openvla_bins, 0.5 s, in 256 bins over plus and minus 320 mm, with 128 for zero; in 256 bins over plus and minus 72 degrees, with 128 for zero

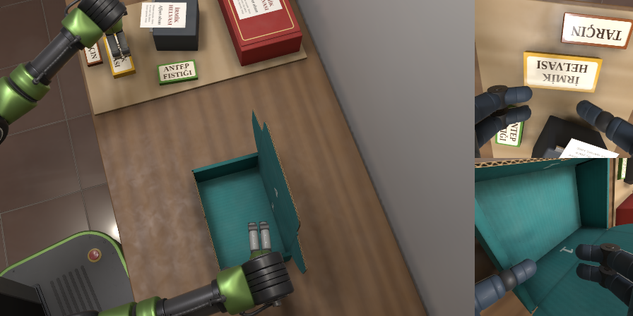R 44 179 1123, -5 -40 91, -7 -91 -40, 39, tips 0 -26 127, 12 30 130, -12 30 131. L -292 -288 1305, 2 36 93, -30 -89 35, 45, tips 0 32 130, 12 -30 131, -12 -31 131. Base. Camera 1208, 0 -35 -94

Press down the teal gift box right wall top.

129 125 117 128 128 128 122 128 126 128 128 128 128 128 128 128 127 127 129 128 128 128 92 128 128 128 128 128 128 128 128 128 128 128 128
